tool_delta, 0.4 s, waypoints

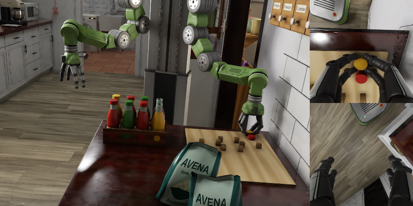R -384 440 1499, 0 100 0, 69 0 -73, 126, tips 18 -74 147, 18 74 147, -18 74 147, -18 -74 147. L 467 581 1318, 0 100 0, 100 0 -4, 11, tips 18 12 147, 18 -15 146, -18 -15 147, -18 13 147. Base. Camera 604, 2 33 94, 100 -6 0

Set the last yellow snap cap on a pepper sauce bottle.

R500500500500500500500i500500500m500500500r500500500 L497492477500500500489t500496498i500506498m500503499r500494498 B500500500
